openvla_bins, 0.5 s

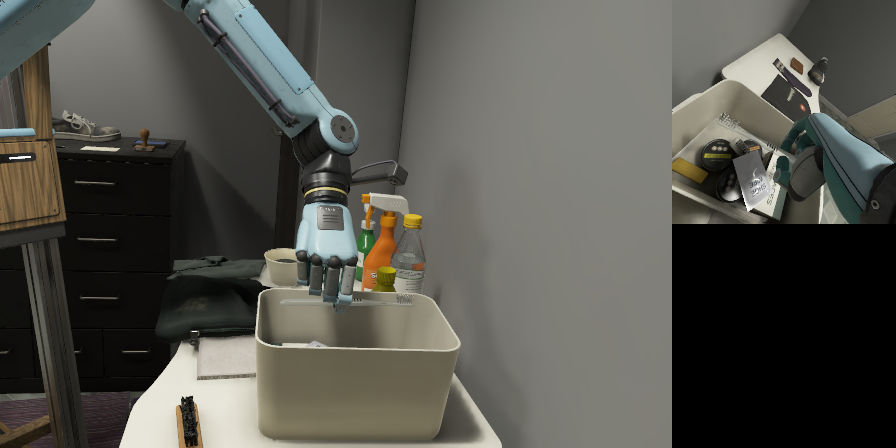R -2 113 724, -8 96 26, 12 27 -96, 0, tips 18 35 106, 20 56 108, 6 44 63, -10 42 56, -22 41 51. Camera 1166, 8 -96 -27

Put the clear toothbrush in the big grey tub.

125 175 141 128 128 128 0 128 128 128 128 128 128 128 128 128 128 128 128 128 128 128
